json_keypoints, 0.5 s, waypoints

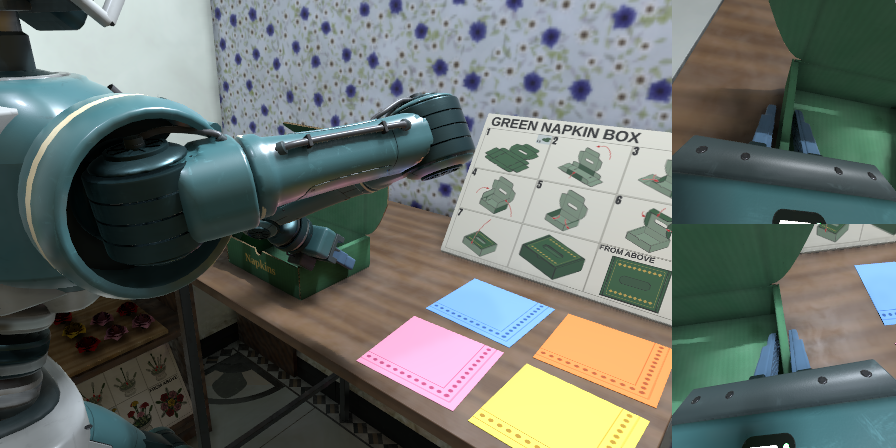R 451 -86 36, 77 -11 -63, -1 -99 15, 15. L 455 125 34, 77 1 -64, -3 -100 -4, 24. Base. Camera -129 -625 421, 67 64 -37, 69 -73 -1
{"right": {"points": [358.1, -73.2, 110.9, 450.8, -68.6, 32.8, 450.4, -103.6, 38.2]}, "left": {"points": [362.0, 124.2, 110.2, 453.9, 103.2, 32.8, 455.1, 146.9, 34.7]}, "base": [0.0, 0.0, 0.000]}

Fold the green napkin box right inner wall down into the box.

{"right": {"points": [356.1, -68.9, 98.6, 449.7, -58.2, 20.4, 449.0, -106.0, 28.0]}, "left": {"points": [360.8, 124.4, 99.1, 454.4, 104.3, 23.5, 455.3, 148.1, 25.7]}}
